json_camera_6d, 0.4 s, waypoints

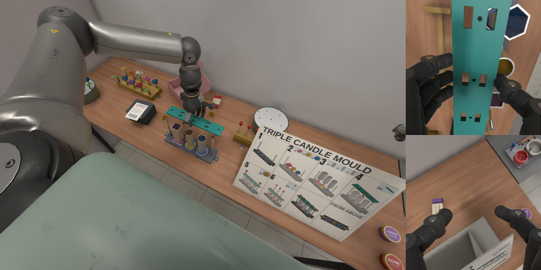R 594 33 458, 53 23 82, 52 67 -52, 52, tips 0 -36 145, 23 103 129, 0 34 146, -23 103 129. L -39 -73 740, 1 56 83, -48 73 -48, 46, tips 0 33 145, 23 -31 146, 0 -31 147, -23 -31 147. Base. Head 29 56. Camera 1533, 0 -55 -83
{"right": {"position": [0.594, 0.033, 0.458], "rotation": [0.671, -0.703, -0.235, 0.523, 0.674, -0.522], "gripper": 0.052, "thumb": [0.000, -0.036, 0.145], "index": [0.023, 0.103, 0.129], "middle": [0.000, 0.034, 0.146], "ring": [-0.023, 0.103, 0.129]}, "left": {"position": [-0.039, -0.073, 0.740], "rotation": [0.880, 0.389, -0.274, -0.475, 0.735, -0.484], "gripper": 0.046, "thumb": [0.000, 0.033, 0.145], "index": [0.023, -0.031, 0.146], "middle": [0.000, -0.031, 0.147], "ring": [-0.023, -0.031, 0.147]}, "base": [0.000, 0.000, 0.000], "head": [0.501, 0.980]}

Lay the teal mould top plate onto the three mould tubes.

{"right": {"position": [0.595, 0.033, 0.458], "rotation": [0.677, -0.695, -0.243, 0.516, 0.683, -0.517], "gripper": 0.053, "thumb": [0.000, -0.036, 0.145], "index": [0.023, 0.102, 0.129], "middle": [0.000, 0.034, 0.146], "ring": [-0.023, 0.102, 0.129]}, "left": {"position": [-0.042, -0.068, 0.738], "rotation": [0.879, 0.389, -0.276, -0.477, 0.733, -0.486], "gripper": 0.031, "thumb": [0.000, 0.011, 0.139], "index": [0.023, -0.019, 0.144], "middle": [0.000, -0.019, 0.144], "ring": [-0.023, -0.019, 0.144]}, "base": [0.000, 0.000, 0.000], "head": [0.500, 0.980]}
